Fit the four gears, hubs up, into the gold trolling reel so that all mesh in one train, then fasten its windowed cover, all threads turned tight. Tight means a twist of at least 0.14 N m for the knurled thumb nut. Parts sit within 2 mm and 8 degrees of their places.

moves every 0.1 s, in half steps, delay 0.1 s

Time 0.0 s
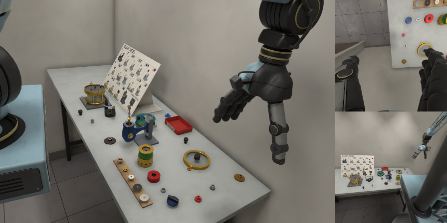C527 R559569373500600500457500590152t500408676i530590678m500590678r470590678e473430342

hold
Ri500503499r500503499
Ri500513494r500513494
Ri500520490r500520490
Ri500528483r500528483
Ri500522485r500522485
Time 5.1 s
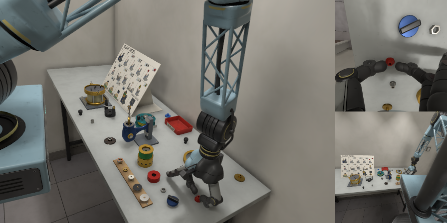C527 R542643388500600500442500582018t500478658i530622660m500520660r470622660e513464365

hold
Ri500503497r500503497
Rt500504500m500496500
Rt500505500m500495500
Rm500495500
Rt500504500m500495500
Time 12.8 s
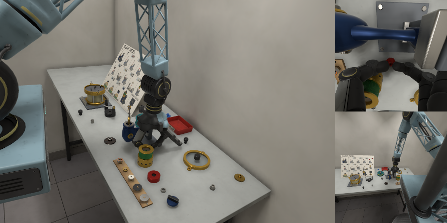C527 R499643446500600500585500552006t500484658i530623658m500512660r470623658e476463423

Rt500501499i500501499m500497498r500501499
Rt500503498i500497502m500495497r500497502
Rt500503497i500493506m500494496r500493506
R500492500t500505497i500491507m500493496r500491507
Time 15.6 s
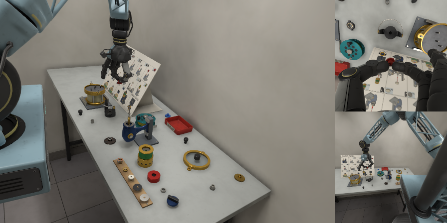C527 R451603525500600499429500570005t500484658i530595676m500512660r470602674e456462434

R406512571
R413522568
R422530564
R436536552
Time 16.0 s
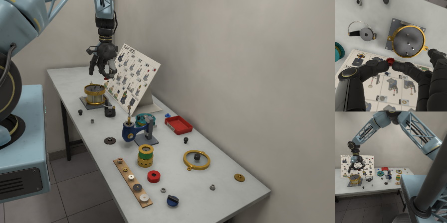C527 R432607540500600499429501570005t500484658i530595676m500512660r470602674e446470445

R453538541
R470534529
R482528519
R492516509
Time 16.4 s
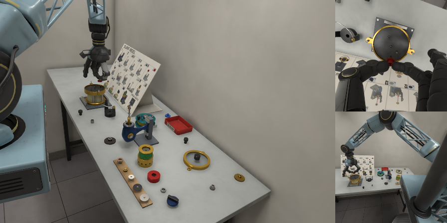C527 R423614548500600499429501570005t500484658i530595676m500512660r470602674e439481454

R498506502
hold
hold
R500500500
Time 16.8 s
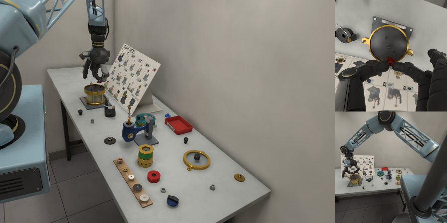C527 R422616549500600500429500570005t500484658i530595676m500512660r470602674e439482455

R502502498
R505506497
R507508497
R507510497
R507510497
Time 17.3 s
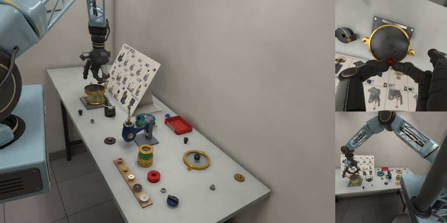C527 R423617549500600500429500570005t500484658i530595676m500512660r470602674e439483455

R505510497
R502508498
R500510500
R500510500
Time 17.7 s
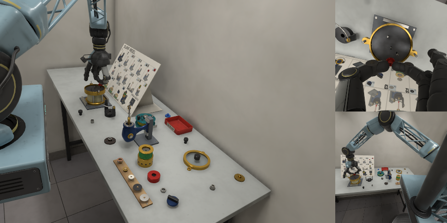C527 R424619548500600500429500570005t500484658i530595676m500512660r470602674e440484455

R500512498
R500512498
R500512500
R500510500
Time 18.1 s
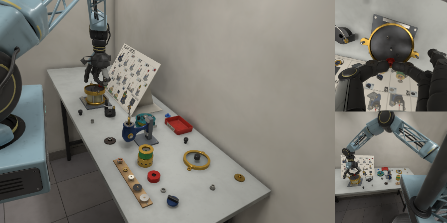C527 R424622548500600500429500570005t500484658i530595676m500512660r470602674e440485456

R500508500
hold
hold
Rt500504498i500499500m500495497
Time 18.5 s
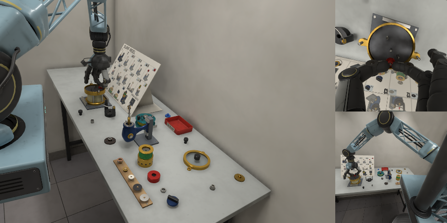C527 R424623549500600500429500570005t500484658i530595676m500512660r470602674e440486457

Rt500501499m500498499r500502499
R500498500t500499500i500501500m500501500r500501500
Ri500501500
R500496500t500499500
R500494498t500497500i500508496m500504500r500506496
R500490498t500494500i500517491m500507500r500513491
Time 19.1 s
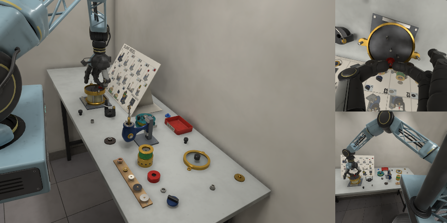C527 R424623549500600500429500570006t500483658i530596676m500512660r470603673e440486456

R500484498t500495500i500517490m500507500
R502474498t500497500i500516489r500512491
R507466497i500512491r500511491
R513450495i500511491
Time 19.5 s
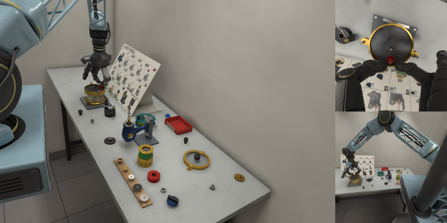C527 R424620548500600500429500570018t500478658i530613666m500519660r470615665e440484455

R522436492r500506495
R531420488502494498500
R538406483504488499500
R548394477505482497500i500501499
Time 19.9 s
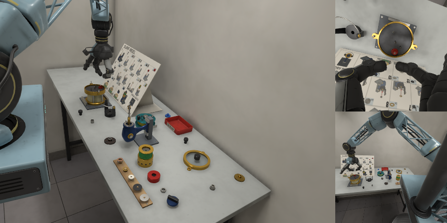C527 R428607547501600501428500569019t500478658i530624658m500520660r470625657e442476450

R557390471507478497500
R568400459509476498500
R577414444511474496500
R588440430511470496500
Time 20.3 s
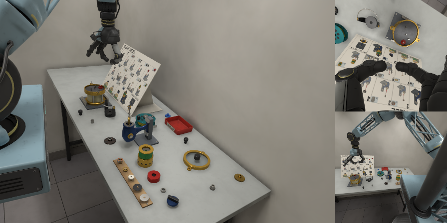C527 R439585541502600507418498557019t500478658i530624657m500520660r470625657e449460436

R592462421511470498500
R598484420510470500500e536448415
R603496425510472500500e514454429
R607500438510474500500e507466446
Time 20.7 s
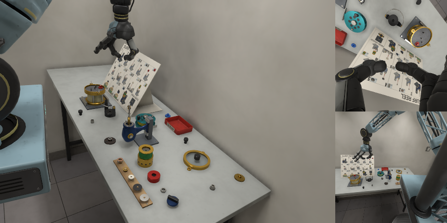C527 R458576525501599516407495538019t500478658i530625657m500520660r470625657e458446416

R614500450510476500500e515480458
R620500463510476500500e538496465
R620500473508478500500
R621504480506484501500
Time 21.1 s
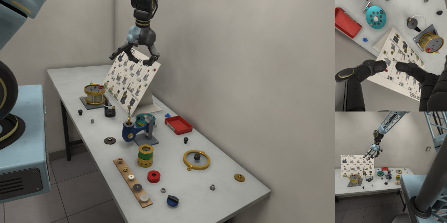C527 R481576514498597524402493519019t500478658i530625657m500520660r470625657e462442406

R626512483504490501500
R621530486
R612554490
R589584492
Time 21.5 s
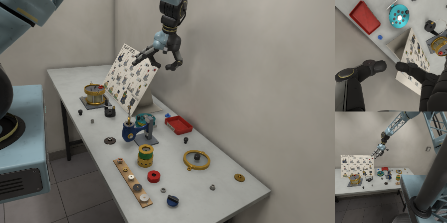C527 R507579510495596527401492510019t500478658i530625657m500520660r470625657e478448402

R567606493
R540614496
R519610498e532556535
R506596499
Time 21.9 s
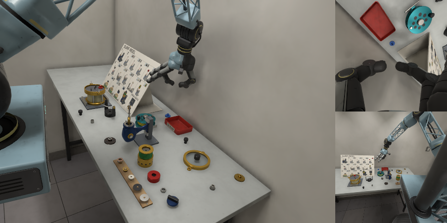C527 R522599509494596526401491511019t500478658i530625657m500520660r470625657e491461407

R500578500
R498560500
R498542498
R500524500
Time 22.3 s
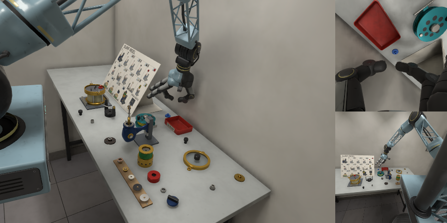C527 R523617509495596527401492511019t500478658i530625657m500520660r470625657e496471412

hold
R500502500
hold
hold
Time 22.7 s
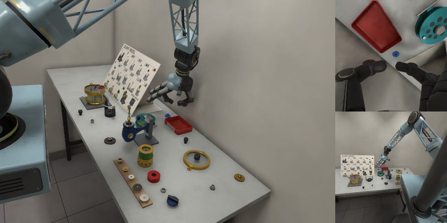C527 R523620509495596527401492511019t500478658i530625657m500520660r470625657e497473414

R497504504
R492514509
R487526514
R486534520
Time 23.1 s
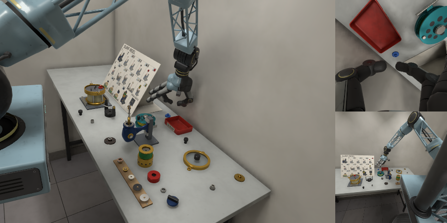C527 R523621510495596527401492511019t500478658i530625657m500520660r470625657e496473415

R487542524
R489548526
R489544526
R489538524
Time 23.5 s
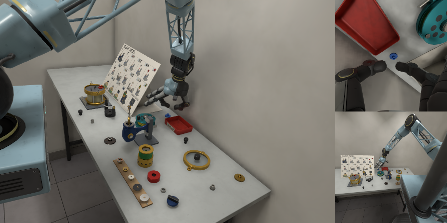C527 R520630514495596527401492511019t500478658i530625657m500520660r470625657e497480420

R492528519
R493522513
R494514507
R497506504
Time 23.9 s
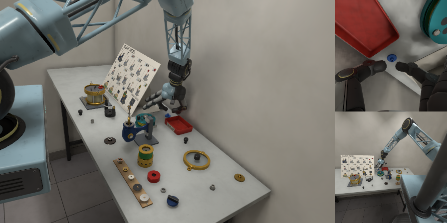C527 R518636519495596527401492511019t500478658i530625657m500520660r470625657e496486425

hold
hold
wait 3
R500502502
R499506504
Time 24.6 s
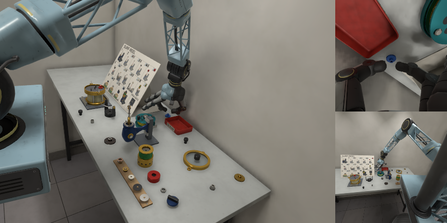C527 R518637519495596527401492511019t500478658i530625657m500520660r470625657e496486426

R499508504
R499508504
R497508505
R497508505
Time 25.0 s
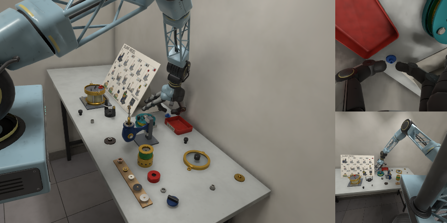C527 R518639520495596527401492511019t500478658i530625657m500520660r470625657e496488427

R497508505
R497508504
R497510504
R497510505
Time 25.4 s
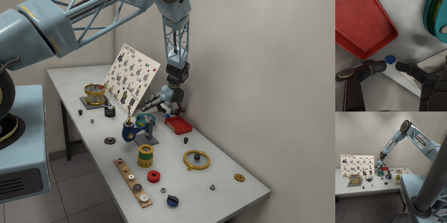C527 R517641521495596527401492511019t500478658i530625657m500520660r470625657e496489428

R497508505
R499506506
hold
hold
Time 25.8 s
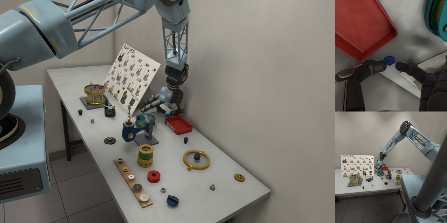C527 R517642523495596527401492511019t500478658i530625657m500520660r470625657e496491429

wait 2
Rm500499500
Rt500504500m500496500
Rt500505500m500495500
Rt500505500m500495500
Rt500504500m500495500
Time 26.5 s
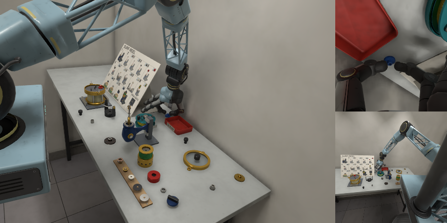C527 R517642523495596527401492511012t500481658i530625657m500516660r470625657e496491429

Rt500504500m500495500
Rm500495500
Rt500504500m500495500
Rt500500499m500499499
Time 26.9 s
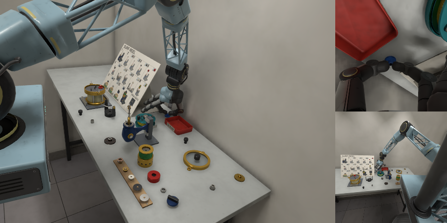C527 R517642523495596527401492511004t500484659i530625657m500512661r470625657e496491429

Rt500502498i500498502m500496497r500499501
Rt500503497i500493506m500493495r500494505
R500498500t500504497i500493506r500491508
R500494500i500492506m500492496r500492507
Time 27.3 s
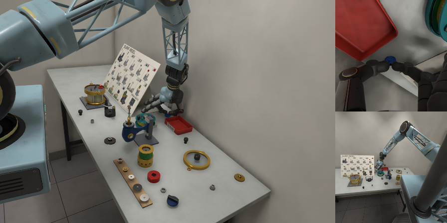C527 R517642523495596527401492511004t500484658i530621660m500511660r470621660e496491429

R501486496i500492506r500492506
R502478492i500492506r500492506
R505470487i500492505r500494504
R508466481i500492505r500498501e495468483
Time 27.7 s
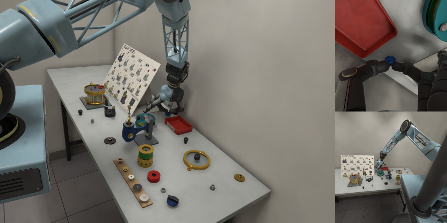C527 R517639522495596527401492511004t500484658i530612667m500511660r470609669e496489428

R512458472i500492505
R513446466i500492505r500502499
R516438460i500492504
R516436460
